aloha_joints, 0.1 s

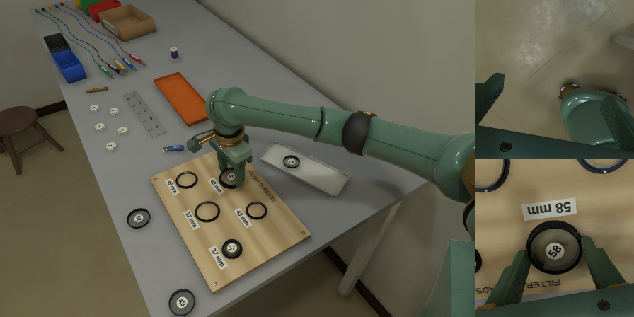R joints 60 44 -38 85 106 -131 -169, 559 -360 34, 0 0 -100, 86 -51 0, 59. L joints 73 67 -63 105 117 -114 73, 483 376 71, 0 0 -100, 0 -100 0, 110. Torso joints 233. Camera 319 141 658, 28 -64 -72, -92 -39 -2
[1.280, 1.173, -1.096, 1.840, 2.039, -1.981, 1.269, 1.00, 1.052, 0.771, -0.668, 1.476, 1.853, -2.293, -2.945, 0.54, 0.233]

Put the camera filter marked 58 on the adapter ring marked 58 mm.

[1.282, 1.175, -1.096, 1.843, 2.041, -1.984, 1.272, 1.00, 1.078, 0.797, -0.727, 1.479, 1.863, -2.245, -2.503, 0.50, 0.232]
